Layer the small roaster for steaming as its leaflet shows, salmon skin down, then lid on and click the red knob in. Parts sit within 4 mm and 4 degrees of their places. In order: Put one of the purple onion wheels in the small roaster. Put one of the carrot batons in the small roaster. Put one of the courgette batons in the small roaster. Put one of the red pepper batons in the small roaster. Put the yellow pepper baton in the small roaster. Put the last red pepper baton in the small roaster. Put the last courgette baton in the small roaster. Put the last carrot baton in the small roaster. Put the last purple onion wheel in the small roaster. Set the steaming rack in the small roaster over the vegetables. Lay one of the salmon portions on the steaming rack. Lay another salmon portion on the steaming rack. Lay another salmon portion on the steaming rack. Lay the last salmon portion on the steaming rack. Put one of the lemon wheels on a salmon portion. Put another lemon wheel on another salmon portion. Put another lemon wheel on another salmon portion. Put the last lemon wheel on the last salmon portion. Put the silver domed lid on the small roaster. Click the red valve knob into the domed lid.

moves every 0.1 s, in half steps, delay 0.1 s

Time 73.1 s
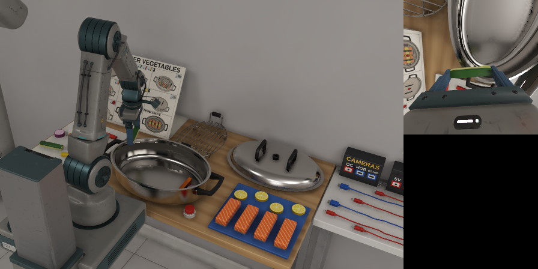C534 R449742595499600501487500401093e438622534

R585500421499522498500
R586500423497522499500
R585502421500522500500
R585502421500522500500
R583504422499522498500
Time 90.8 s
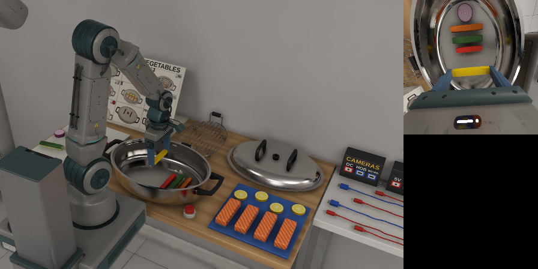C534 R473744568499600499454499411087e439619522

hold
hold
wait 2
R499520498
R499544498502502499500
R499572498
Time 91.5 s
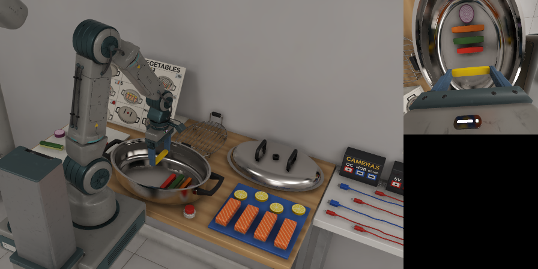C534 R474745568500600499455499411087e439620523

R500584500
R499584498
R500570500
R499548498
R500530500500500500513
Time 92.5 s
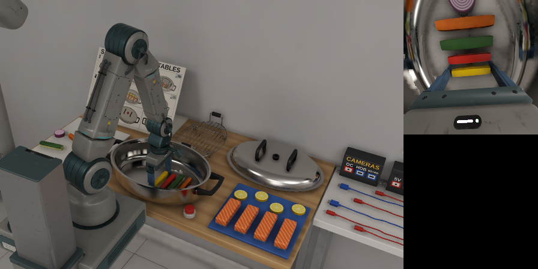C534 R473769568500600500454500411100e455628542

R498480501
R496456502
R489430509500502500500
R477416517500506500500
R456418533500508500500
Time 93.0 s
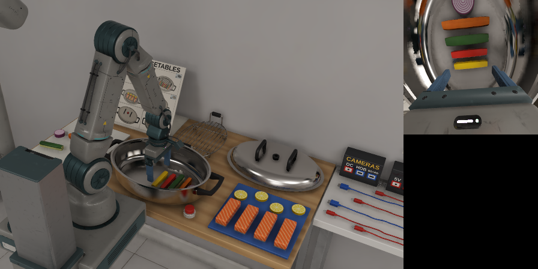C534 R472759569500600500453500412100e449624535

R437428544500508500503
R422448556500508500500
R415464559500510500500
R412478562501510502500
R410486563501510502500
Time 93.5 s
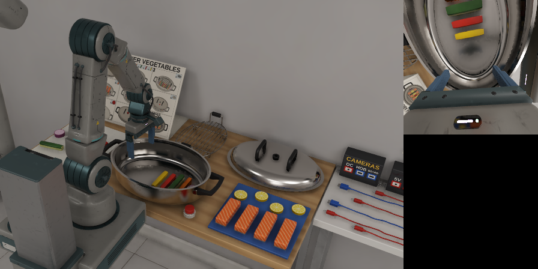C534 R454744581501600500446500416103e435620526

R408494564500510500500
R406500565500508500504
R408504564500508500500
R411508565501510502500
R410516563501510502500
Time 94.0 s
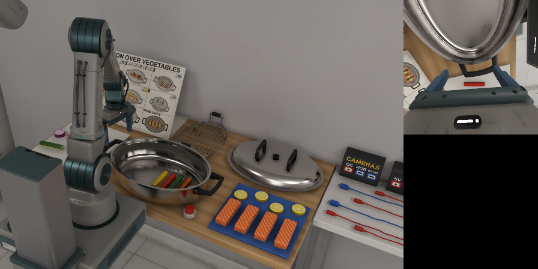C534 R430743597501600500440500420107e432621534

R412526562500508500500
R419542555500508500500
R431552547500508500500
R457556531501506502500e475530560
R479548516503504501500e482524541
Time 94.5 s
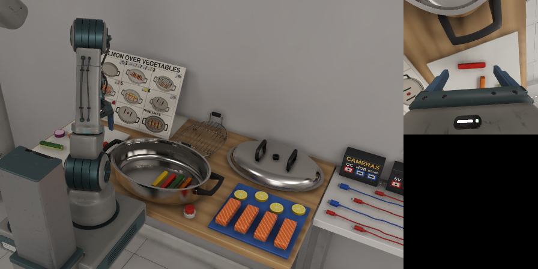C534 R410752610500600499434499425107e427628552

R494528505
R500510500
R502500499500500500500
hold
hold
hold
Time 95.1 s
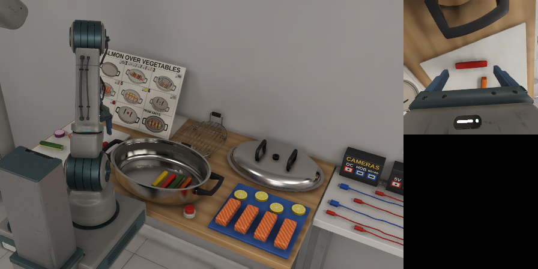C534 R408757611500600500433500426107e425631558

R501520497
R500542496
R501550497
R502542499
R502524499
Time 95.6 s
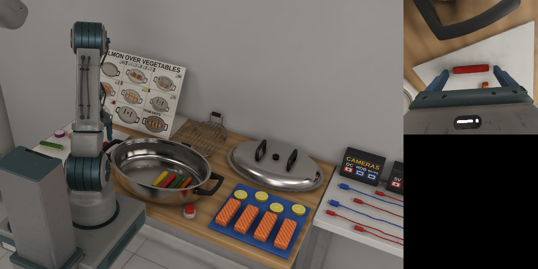C534 R408765611500600500433500426107e424634562

hold
hold
R499500498500500500477
hold
hold
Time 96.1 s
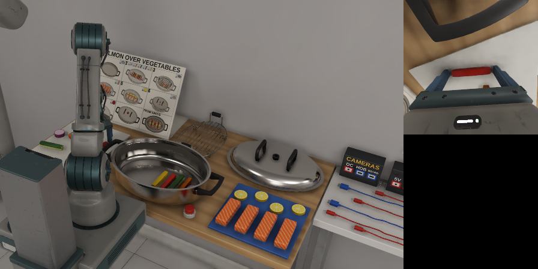C534 R408767611500600500433500426091e424636564

hold
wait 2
R500480500
R502456499
R508430494500496500500
R518414487500494500500
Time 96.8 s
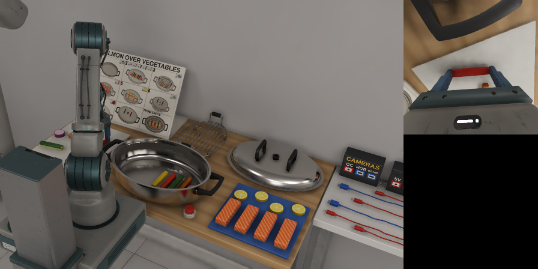C534 R408763611500600500433500426087e424634561

R537412474500492500500
R555422462500490500500
R572444450500488500500
R583464442498488501500
R590482437498490501500
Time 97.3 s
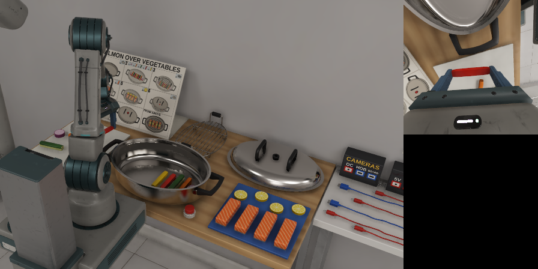C534 R419744603500600501439501421087e429624541

R591494434500490500500
R589500435500490500500
R590500437499490498500
R590500437499490498500
R590502437500488500500
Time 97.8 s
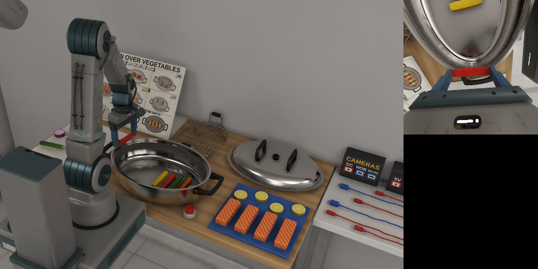C534 R442742588500600500446500416087e433620528

R588504438500490500500
R582506443499490498500
R564510453499492498500
R545512468
R526508484
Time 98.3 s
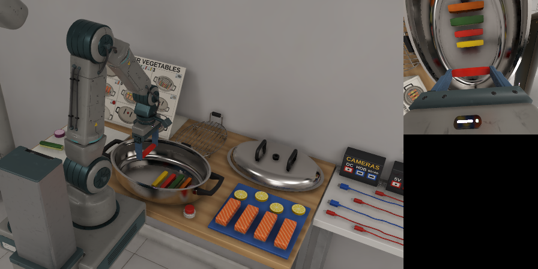C534 R463743573500600500454500411087e435619522

hold
R500500500500498500500
hold
R500500500
hold
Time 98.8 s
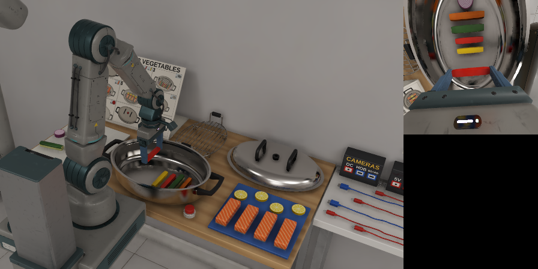C534 R466744571500600500455500411087e436619522

hold
R500520500500502500500
R500544500
R502570499498502501500
R502584499
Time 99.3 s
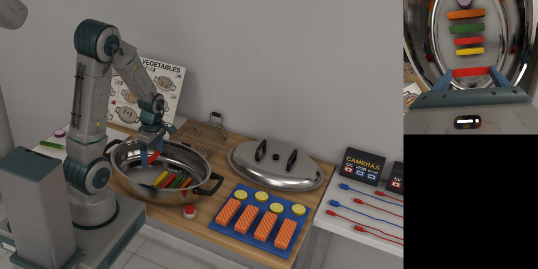C534 R467750571500600500454500411087e439620526

R499582498
R499570498
R499548498
R500532500500500500513
R500516500
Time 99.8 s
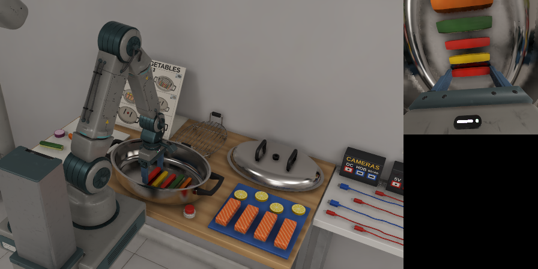C534 R467767571500600500454499411087e450627542

hold
hold
hold
hold
R500478500
R498452501500502500500
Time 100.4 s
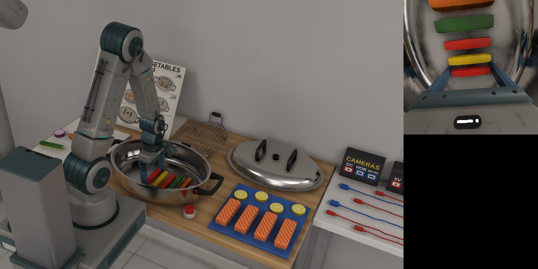C534 R467768571500600500454499411100e451628544

R489422505500512500500
R476406511500524500500
R453408522500532500500
R427422529500536500503
R407452536500538500500
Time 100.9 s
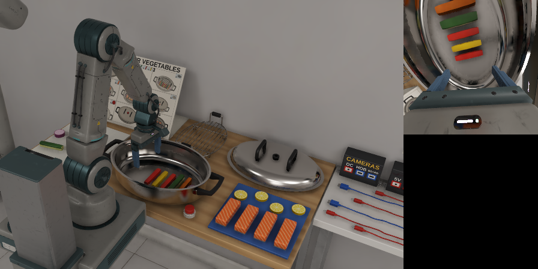C534 R460748574500600500439500420102e438620528

R396476541498538501500
R390494544498538501500
R389500546500538500500
R387502545500538500500
R387502545500538500503
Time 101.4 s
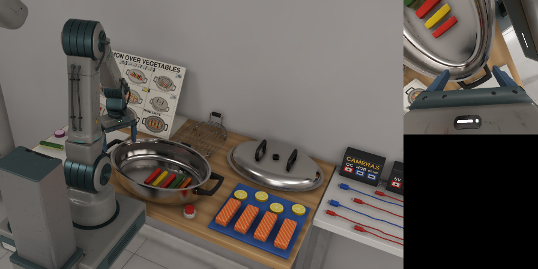C534 R433743584501600500417500445103e430619525

R388502545500540500500
R388504545500540500504
R388504545501538502500
R389506546501538502500
R388508545500538500500
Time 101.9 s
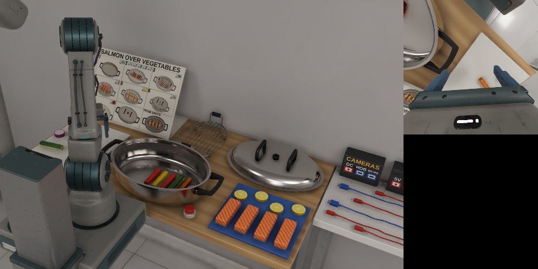C534 R404744595500600500403500476109e425622536

R388510545500538500500
R390514544502538499500
R392520543503538501500
R396528541500536500500
R406536539500534500500
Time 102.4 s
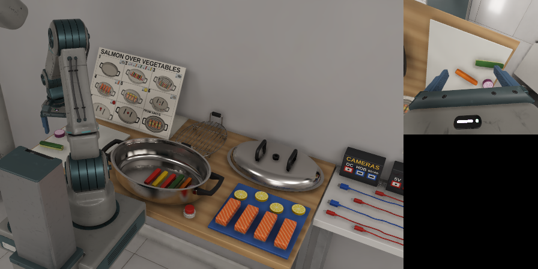C534 R376747605500600500400501509109e413629550

R432542529502526499500
R461542516503520501500
R485526507
R495510502
R500500500
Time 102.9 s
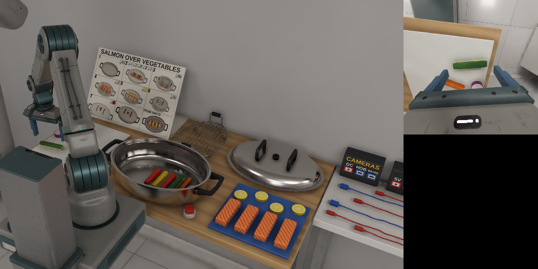C534 R363756610501600500404501527109e402637560

hold
hold
hold
R501512497
R505526496500502500500
R505538496
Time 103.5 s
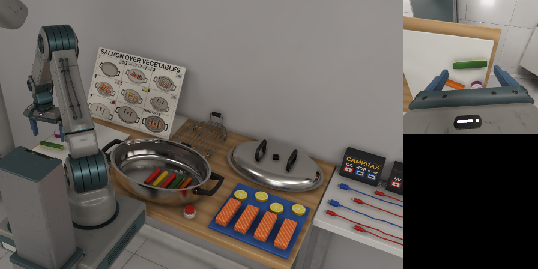C534 R363757610500600500404500527109e402637560

R503542497
R501538497
R500528500
R500514500
hold
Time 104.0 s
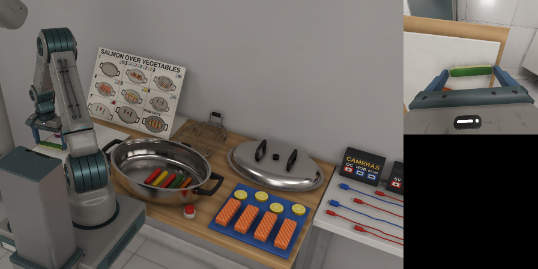C534 R363766609500600500404500528109e399641564

hold
R500500500501500502481
hold
hold
hold
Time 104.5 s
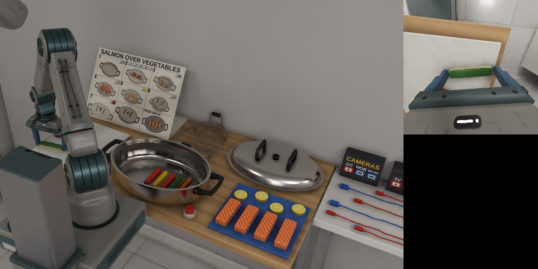C534 R363767609500600500404500528109e399641565

hold
hold
hold
hold
R502480499
R504456498500498500500
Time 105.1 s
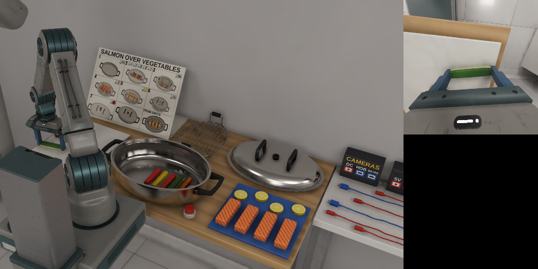C534 R363767609500600500404500528093e399641565

R517432494500488500500
R535422486500474500500
R558426478498466501500
R576436469498464501500
R588454466497462499500
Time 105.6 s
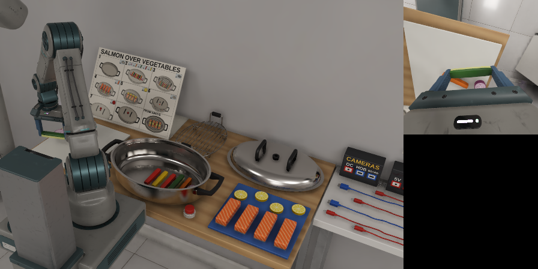C534 R370751607499600500401499513093e408632555

R592466465499462498500
R593476464500462500500
R595482463500462500500
R595488463498462501500
R596492465497462499500
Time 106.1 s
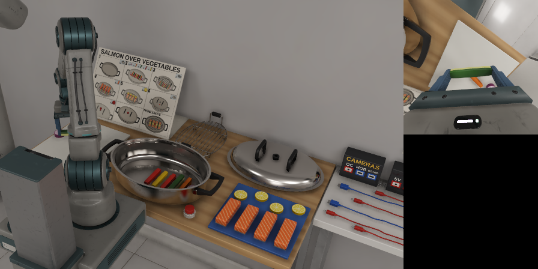C534 R393743599499600500402500480093e421624541

R596496465500462500500
R595498463500462500500
R595498463500462500500
R593498464500462500500
R595500463500462500500
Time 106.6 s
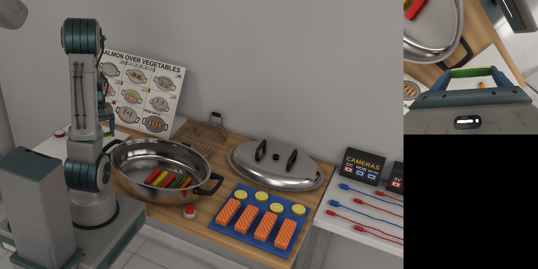C534 R418742590499600500414499448093e428620530

R597500462499462498500
R598502464499462498500
R598502464500460500500
R595504463500462500500
R592504465500466500500
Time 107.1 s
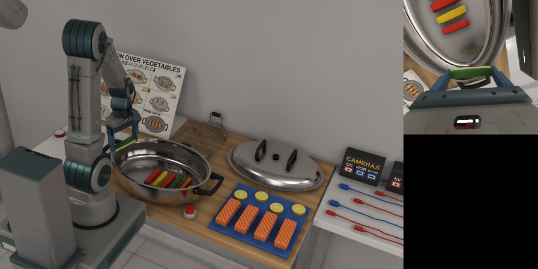C534 R443742581500600499436499423093e431619523

R573508473499472498500
R553510480499480498500
R528508489499488498500
hold
hold
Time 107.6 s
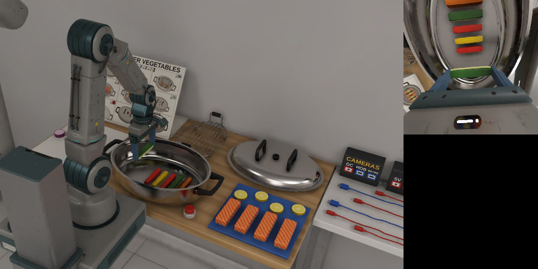C534 R459744575500600499454499411093e435619523

hold
hold
hold
hold
R500520500
R500544500503500501500
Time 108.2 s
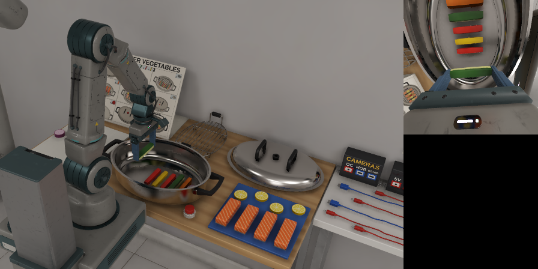C534 R459744575500600499455499411093e435619523

R500570500
R500582500
R500580500e538530579
R500568500e530530570
R500548500
